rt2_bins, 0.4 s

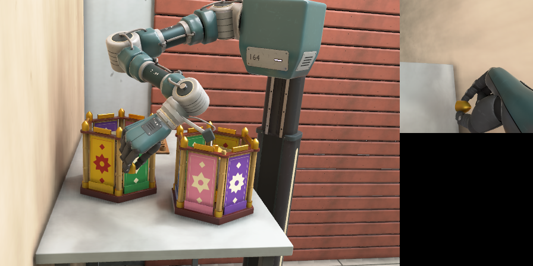R 533 -96 156, -1 -50 -86, 100 -4 1, 8, tips 15 29 124, 16 60 125, 6 45 65, -10 41 58, -22 41 53. Base. Camera 1175 546 514, -79 -55 -28, -59 81 7

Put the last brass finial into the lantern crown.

0 99 164 166 128 129 181 255 129 131 127 128 126 127 128 128 126 128 129 127 128 129 127 128 128 128
